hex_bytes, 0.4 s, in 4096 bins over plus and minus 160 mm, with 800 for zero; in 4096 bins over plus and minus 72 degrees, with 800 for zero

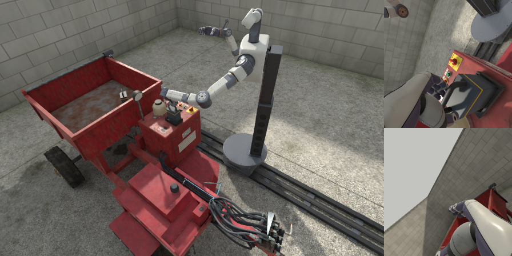R 66 746 1932, -59 -9 -80, -78 -19 60, 96, tips 15 -12 123, 21 106 124, 4 106 125, -13 107 122, -28 104 102. L -247 1159 1479, -38 90 22, -77 -17 -62, 41, tips 15 -20 124, 21 -76 125, 4 -75 125, -13 -75 121, -27 -76 109. Base. Camera 2092, -4 69 72, 100 6 0

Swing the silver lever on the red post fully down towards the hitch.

80080080080080080000080080080080080080080080080080080080080080080071E8195527D78107AA956800800800800800800800800800800800800800800800800800800
